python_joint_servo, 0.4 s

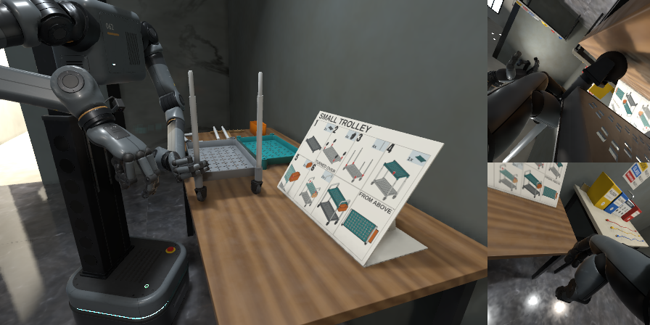R joints -43 67 10 130 31 -48 50, 396 -449 174, -1 0 -100, 97 -26 -1, 50, tips 17 13 123, 27 80 125, 6 80 125, -13 40 66. L joints 22 5 -76 60 -113 -49 44, 458 -189 125, 97 0 23, -1 100 2, 0, tips 16 -46 121, 24 -53 125, 6 -51 122, -14 -43 56. Torso joints 695. Base. Camera 707 -908 413, -17 92 -35, 98 18 0
right.servo_j([-0.747, 1.166, 0.170, 2.262, 0.532, -0.840, 0.865])
right.gripper.move(0.050)
right.move_thumb(0.017, 0.013, 0.123)
right.move_index(0.027, 0.080, 0.125)
right.move_middle(0.006, 0.080, 0.125)
right.move_ring(-0.013, 0.040, 0.066)
left.servo_j([0.376, 0.086, -1.321, 1.040, -1.965, -0.856, 0.759])
left.gripper.move(0.000)
left.move_thumb(0.016, -0.046, 0.121)
left.move_index(0.024, -0.053, 0.125)
left.move_middle(0.006, -0.051, 0.122)
left.move_ring(-0.014, -0.043, 0.056)
torso.move(0.695)
base.move(0.000, 0.000, 0.000)

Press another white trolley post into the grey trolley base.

right.move_thumb(0.016, 0.013, 0.123)
right.move_index(0.026, 0.080, 0.125)
right.move_ring(-0.013, 0.041, 0.066)
left.servo_j([0.377, 0.084, -1.322, 1.036, -1.965, -0.855, 0.761])
left.move_thumb(0.016, -0.043, 0.121)
left.move_index(0.024, -0.056, 0.125)
left.move_middle(0.006, -0.054, 0.122)
left.move_ring(-0.013, -0.042, 0.056)
